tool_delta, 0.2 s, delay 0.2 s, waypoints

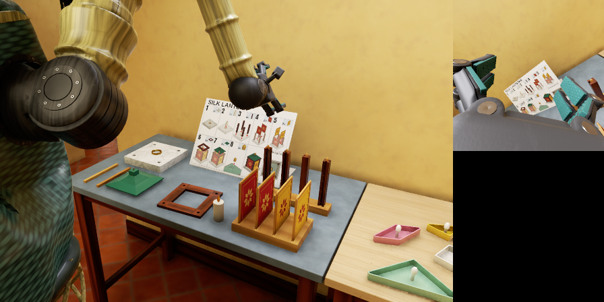R 133 282 1095, 36 19 91, 39 85 -34, 112. Base. Camera 718, 0 41 91, 100 0 0

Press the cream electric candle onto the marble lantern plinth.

R464511517505507556500 B500500500
